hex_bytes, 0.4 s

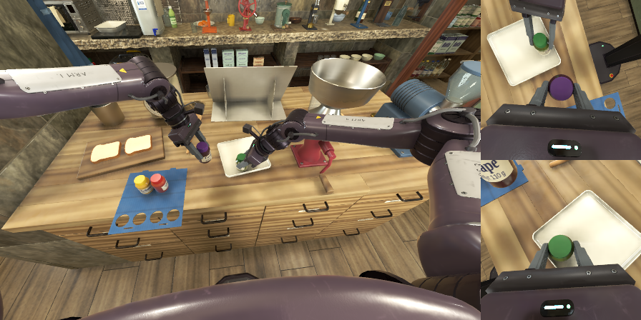R 8 538 439, -54 82 20, 35 0 94, 49. L -134 440 406, 40 91 -10, -25 0 -97, 49. Base. Camera 586, 0 77 64, 100 0 0

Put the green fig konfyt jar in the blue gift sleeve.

9C77F455D8067F9807A627FE7FB802800800800A62800800800
